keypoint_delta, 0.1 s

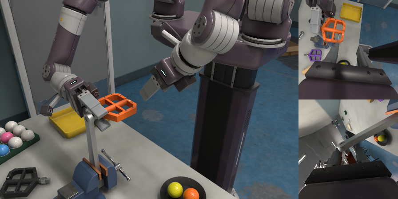R -112 365 526, 68 22 -70, 3 94 33, 42. L 18 300 562, -45 77 46, 72 0 70, 55. Base. Camera 614, 1 51 86, 100 -1 0

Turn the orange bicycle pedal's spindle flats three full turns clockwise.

R511464487490593513462574544 L501500500499500500499500500 B500500500
